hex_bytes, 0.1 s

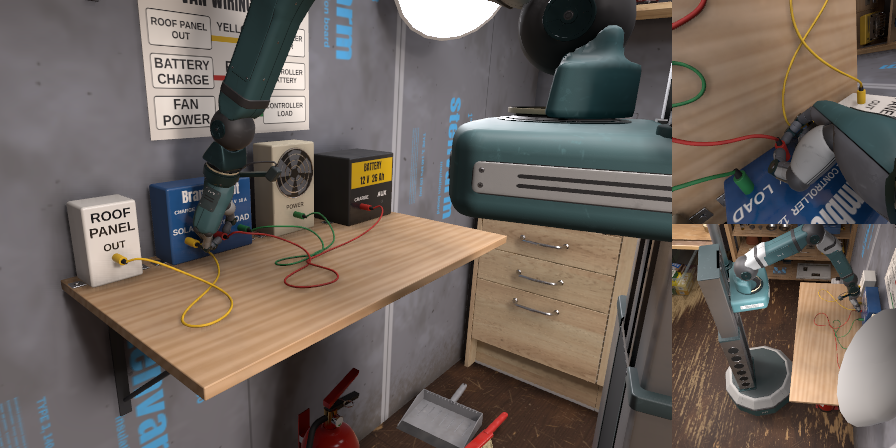R -227 281 897, -3 70 71, -50 61 -61, 3, tips 19 34 107, 19 58 108, 7 45 63. Base. Camera 322, 0 27 96, 100 -1 0

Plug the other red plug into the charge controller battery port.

800800800800800800FFF800800800800800800800800800800800800
